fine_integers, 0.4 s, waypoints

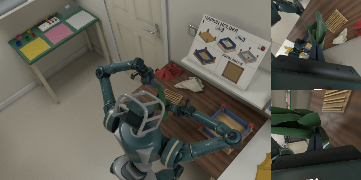R 335 2 945, 8 80 -59, 41 -57 -72, 2. L 346 107 1123, 15 -38 -91, 93 37 0, 2. Base. Camera -430 -529 2369, 43 45 -78, 59 -80 -14
33544,198,94482,-21791,-4184,-3265,217,34629,10669,112325,15545,22975,-3329,245,0,0,0

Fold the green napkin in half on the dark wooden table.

33549,637,93902,-21497,-4621,-3549,36,34539,9813,113895,15793,22745,-3428,314,3,0,0
